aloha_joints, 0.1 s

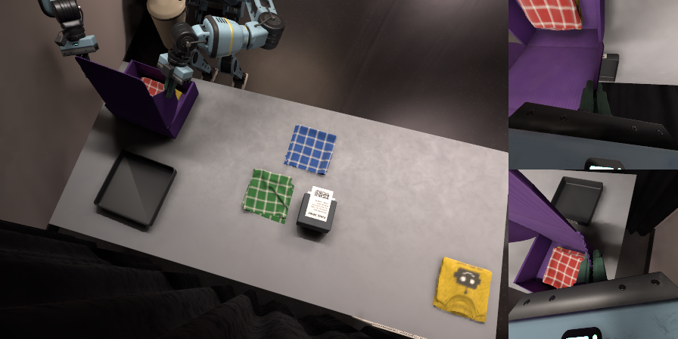R joints 145 38 -89 90 -93 69 30, 663 -157 1060, 59 26 -77, 42 -91 2, 3. L joints 135 35 -74 89 78 -78 31, 665 144 1061, 59 -27 -76, 40 91 -1, 4. Torso joints 302. Base. Camera 1166 643 2142, -28 -12 -95, -28 96 -4
[2.351, 0.609, -1.290, 1.546, 1.369, -1.357, 0.545, 0.03, 2.527, 0.662, -1.552, 1.564, -1.631, 1.209, 0.526, 0.03, 0.302, 0.000, 0.000, 0.000]

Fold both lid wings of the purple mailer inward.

[2.355, 0.607, -1.296, 1.555, 1.346, -1.367, 0.598, 0.01, 2.530, 0.659, -1.557, 1.563, -1.645, 1.212, 0.580, 0.00, 0.302, 0.000, 0.000, 0.000]
